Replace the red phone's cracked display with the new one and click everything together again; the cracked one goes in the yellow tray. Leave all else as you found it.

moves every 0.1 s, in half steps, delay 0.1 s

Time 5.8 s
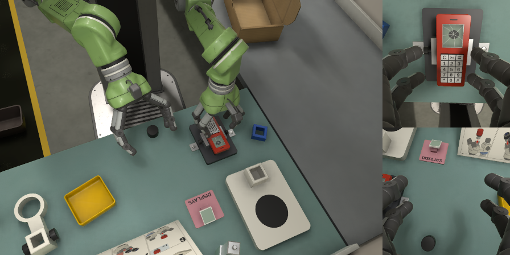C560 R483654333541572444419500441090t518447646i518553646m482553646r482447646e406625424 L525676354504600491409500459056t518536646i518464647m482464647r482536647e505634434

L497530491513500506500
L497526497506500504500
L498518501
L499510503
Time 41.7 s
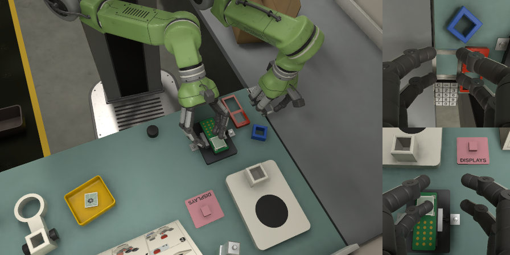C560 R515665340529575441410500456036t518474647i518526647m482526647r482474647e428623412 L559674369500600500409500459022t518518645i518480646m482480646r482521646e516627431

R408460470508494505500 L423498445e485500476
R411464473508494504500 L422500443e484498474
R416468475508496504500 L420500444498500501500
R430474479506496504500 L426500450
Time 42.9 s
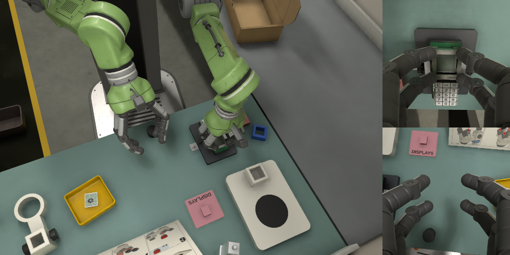C560 R482651329529583452414500449036t518474647i518526647m482526647r482474647e414620415 L526679345500600500409500459022t518518645i518480646m482480646r482521646e508626420

hold
hold
L503500501
L503502503499498498500
L501504504
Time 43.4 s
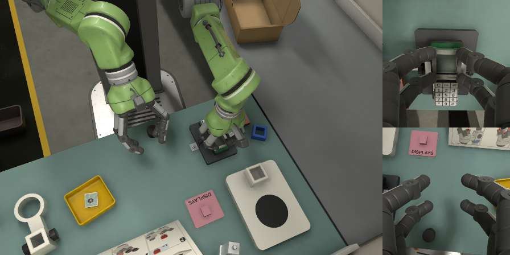C560 R482651329529583452414500449036t518474647i518526647m482526647r482474647e414620414 L527679345500600500409500459022t518518645i518480646m482480646r482521646e508626420

L499506503
L498506501
L498506501
L501508502
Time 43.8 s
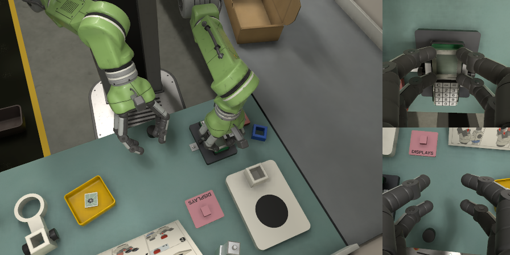C560 R482651329529583452414500449036t518474647i518526647m482526647r482474647e414620414 L527681345501600500409501458022t518518645i518480646m482480646r482521646e508627420

L501512502
L501520502
L501528502
L501536502
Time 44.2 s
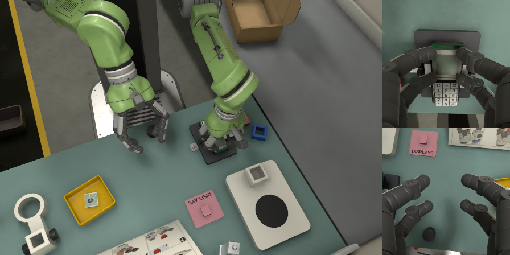C560 R482651330529583452414500449036t518474647i518526647m482526647r482474647e414620414 L527681345501600500409501459022t518518645i518480646m482480646r482521646e508627419

L499542504
R502502495 L501544502
L501546502
L501538502
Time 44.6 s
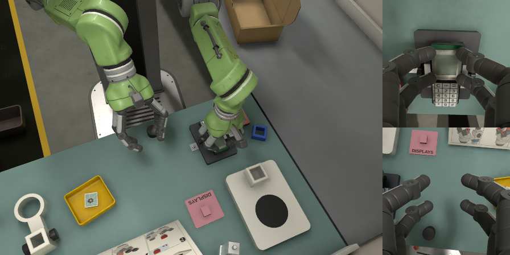C560 R481651330529583451414500449036t518474647i518526647m482526647r482474647e414620414 L527681345501600499409501459022t518518645i518480646m482480645r482521645e509627419

L501528502
L501518502
L501506502
L501500502
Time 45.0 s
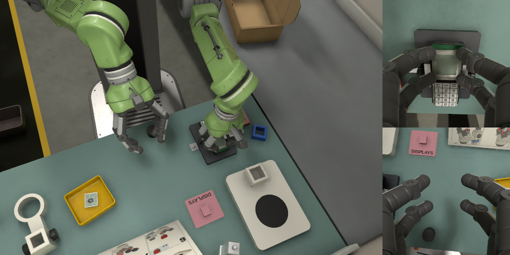C560 R482651329529583452414500449036t518474647i518526647m482526647r482474647e414620414 L527681345501600500409501459022t518518645i518480646m482480646r482521646e508627420

L500494500
hold
hold
Li500536480r500463480
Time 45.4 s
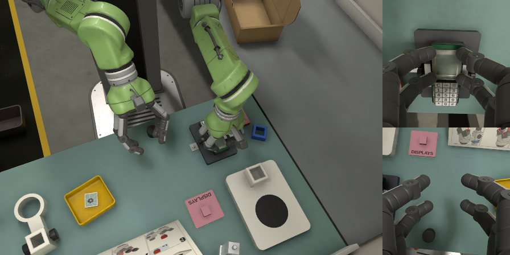C560 R482651329529583452414500449036t518474647i518526647m482526647r482474647e414620414 L527681345501600500409501459022t518518645i518480646m482480646r482521646e508627420

Lt500485493i500526488m500526488r500473488
Lt500502499i500504497m500504497r500495497
Lt500515501i500487500m500488500r500511500
Lt500517502i500484501m500484501r500514501
Lt500515502i500483502m500483502r500516502
Lt500506501i500492501m500492501r500508501
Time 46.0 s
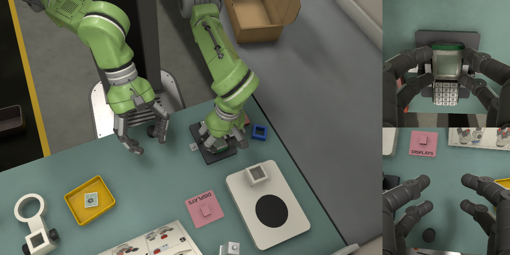C560 R482651329529583452414500449036t518474647i518526647m482526647r482474647e414620414 L527681345501600500409501458041t518529646i518473646m482473646r482527646e508627420

Lt500501500i500498500r500502500
L501498502
L501486504
L503474509
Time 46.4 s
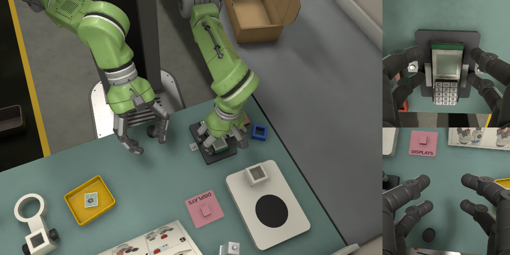C560 R482651329529583452414500449036t518474647i518526647m482526647r482474647e414620414 L527681345501600500409501458054t518535647i518465647m482465647r482535647e508626420

L514476539
L530486570e500516553
L539494590501500502500e498520565
L543500595e496516565
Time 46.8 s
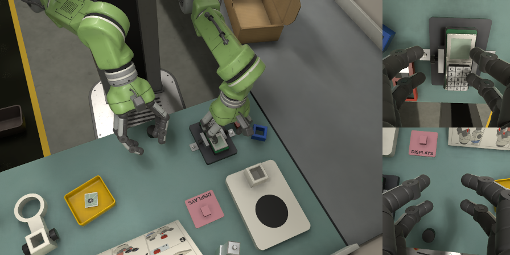C560 R482652329529583452414500449036t518474647i518526647m482526647r482474647e414620414 L531676353501600499409501458054t518535647i518465647m482465647r482535647e508627427

L542506591e493512562
L536514581e489512553
Re502500499 L524526555e490516536
L514538531
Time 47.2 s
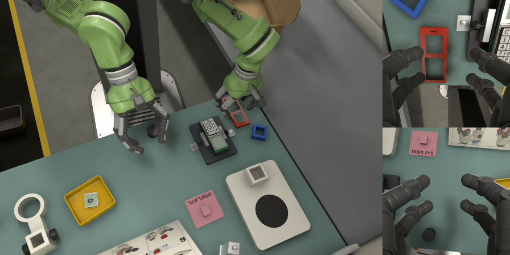C560 R482651329529583452414500449036t518474647i518526647m482526647r482474647e414620414 L540677373500600499409500458054t518535647i518465647m482465647r482535647e506631441

L505534515
L501522504
L498510501
hold
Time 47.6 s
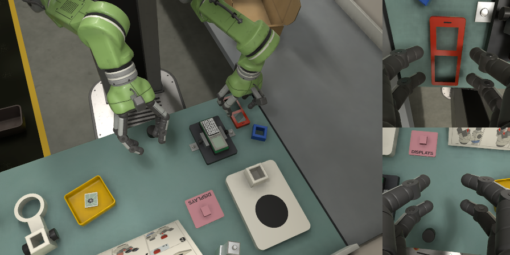C560 R482651329529583452414500449036t518474647i518526647m482526647r482474647e414620414 L542684377500600500409500458054t518535647i518465647m482465647r482535647e505633444

hold
hold
Re498490501 L498508501500502500500e500490500
L500516500501504502500e500492500
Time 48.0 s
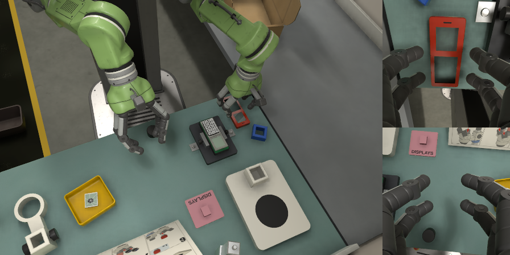C560 R482651329529583452414500449036t518474647i518526647m482526647r482474647e414620414 L541685377500600500409500458054t518535647i518465647m482465647r482535647e505634444

L501522502e500502500
L499526503
L499518503
L498510501
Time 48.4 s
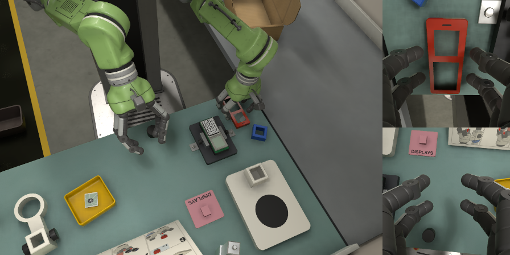C560 R482652329528583452414500449036t518474647i518526647m482526647r482474647e414619415 L541690377499600501408499460054t518535647i518465647m482465647r482535647e505633444

L498504501
L498502501
hold
Li500501500m500501500
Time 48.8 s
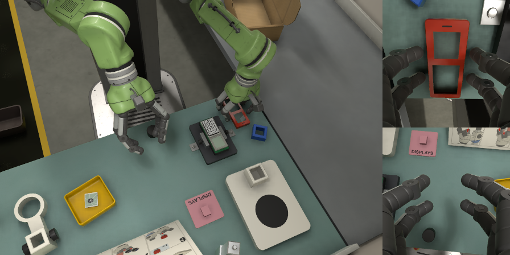C560 R482651329529583452414500449036t518474647i518526647m482526647r482474647e414619415 L541691377500600500408500460054t518535647i518465647m482465647r482535647e505634444

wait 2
Lt500495500i500505500m500505500r500495500
hold
Lt500495500m500505500r500495500
Lt500495500i500505500m500505500r500495500
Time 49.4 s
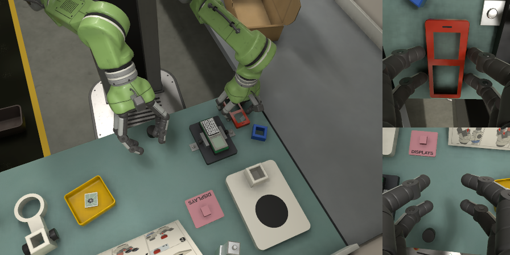C560 R482651329529583452414500449036t518474647i518526647m482526647r482474647e414619414 L542691377500600500408500460047t518531647i518468647m482468647r482532647e505634444

Lt500494500i500505500m500505500r500495500
Lt500499500i500505500m500505500r500495500
Lt500495499i500507499m500507499r500493499
Lt500485495i500521494m500522494r500480494
Lt500475491i500533487m500534487r500467487
Lt500474490i500537485m500537485r500464485
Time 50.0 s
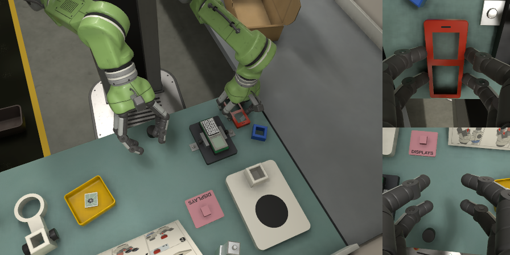C560 R482651329529583452414500449036t518474647i518526647m482526647r482474647e414619415 L542691377500600500408500460040t518527646i518471646m482471646r482527646e505634444

L499494503m500536485
L499480503r500466485
L500470500
L498472501
L499482503
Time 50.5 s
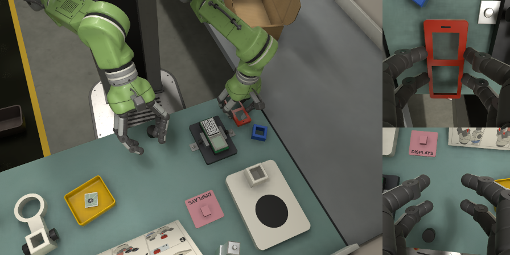C560 R482651329528583452414500449036t518474647i518526647m482526647r482474647e414619415 L542688377499600500408500460040t518527646i518471646m482471646r482527646e505633444

L498492501
hold
hold
hold
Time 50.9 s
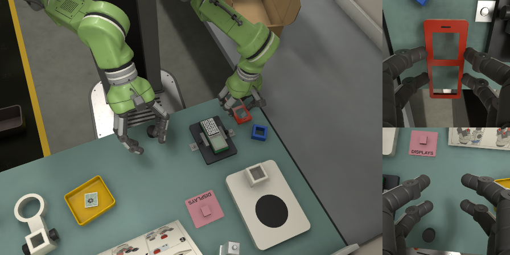C560 R482651329529583452414500449036t518474647i518526647m482526647r482474647e414619415 L541685377499600500408500460040t518527646i518471646m482471646r482527646e505632444

L499484503
L497468499
L486452486
L473444467
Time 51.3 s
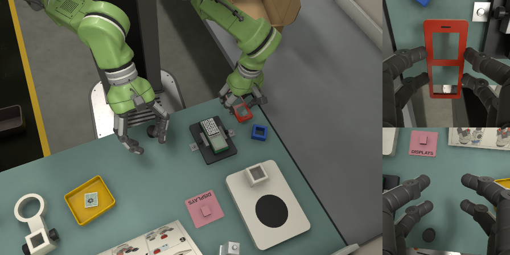C560 R482651329529583452414500449036t518474647i518526647m482526647r482474647e414619415 L541681376499600500408500460040t518527646i518471646m482471646r482527646e505631443

L457460446
L444484427499502498500
L442496423
L447500430
